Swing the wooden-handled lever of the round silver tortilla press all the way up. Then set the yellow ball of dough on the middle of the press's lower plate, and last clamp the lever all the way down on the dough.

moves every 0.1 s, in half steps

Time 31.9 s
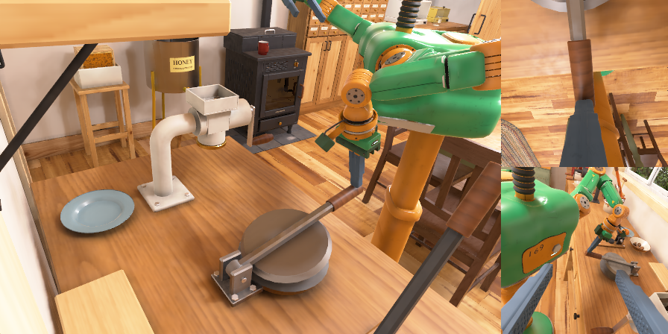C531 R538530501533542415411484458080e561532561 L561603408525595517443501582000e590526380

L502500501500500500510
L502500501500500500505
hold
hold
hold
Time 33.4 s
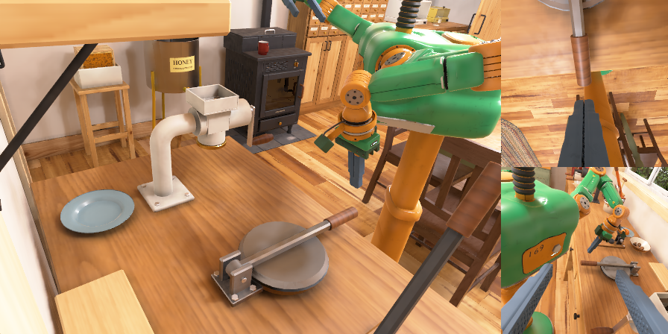C531 R538530501533542415411484458080e561532561 L561603408526595518443500582000e590526380

hold
L511526506
L518552510
L516558509502498501500
L511554506
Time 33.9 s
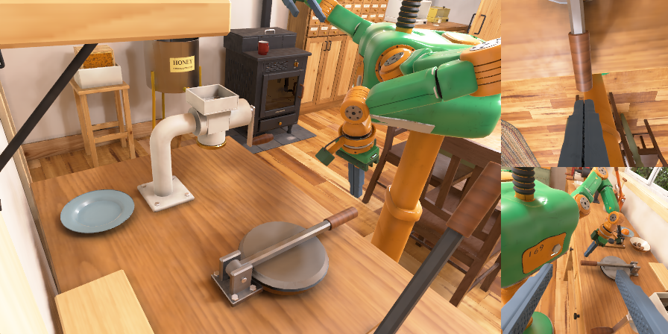C531 R538530501533542415411484458080e561532561 L564612410526595518442500582000e587528379

L506544506
L503532504
L502520501
L502512501
L502506501
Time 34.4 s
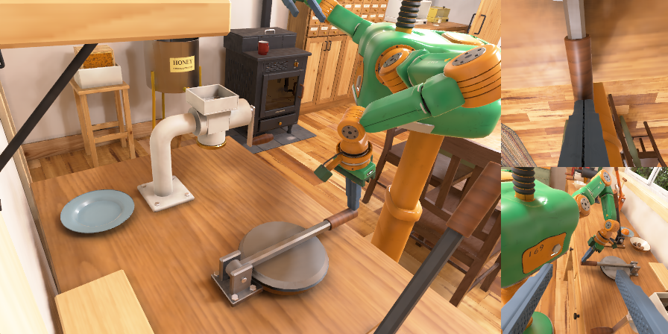C531 R538530501533542415411484458080e561532561 L564620410526595519442500582000e582531378

hold
hold
hold
hold
L491474491497500501540
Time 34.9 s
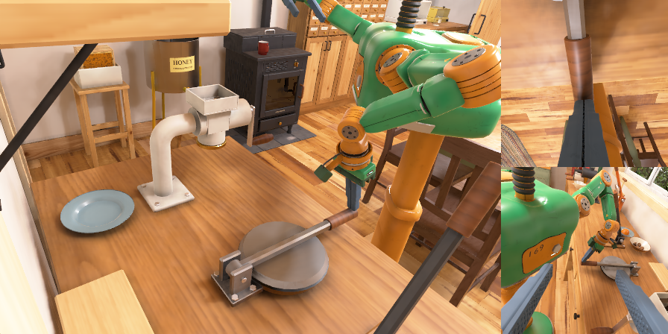C531 R538530501533542415411484458080e561532561 L564620410525595518442500581000e582531378

L481444480496498500540
L483430481497498501540
L491426488499500502540
L498428495502500501534e533488511
L504434497503502499500e527494508
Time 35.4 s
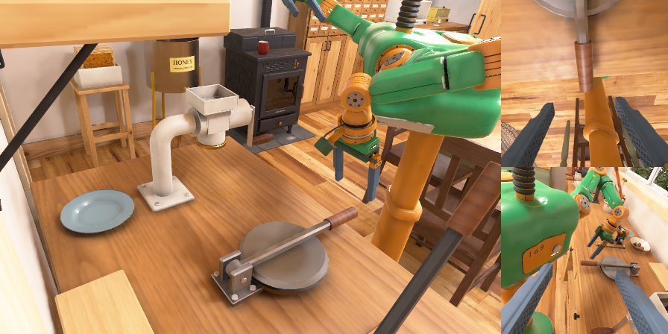C531 R538530501533541415411484458080e561532561 L560602406524596517441500581080e591526381

L504460500
hold
hold
hold
hold
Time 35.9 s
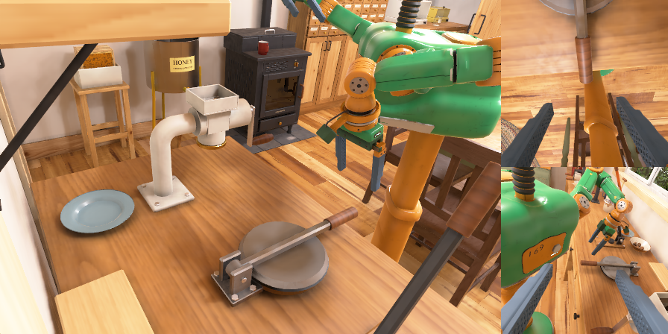C531 R538530501533542415411484458080e561532561 L560597406524595517442500581080e592525381

L504498500
hold
hold
hold
hold
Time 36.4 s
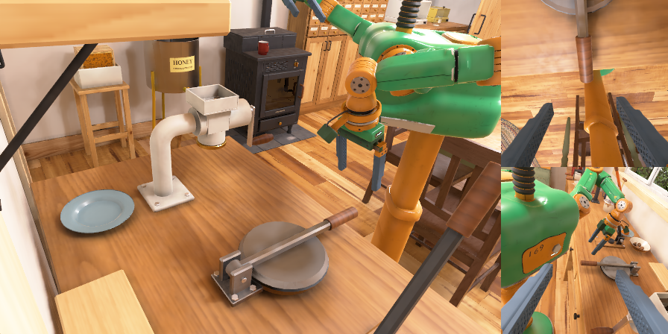C531 R538530501533542415411484458080e561532561 L560597406524595517442500581080e592525381

hold
hold
hold
hold
hold
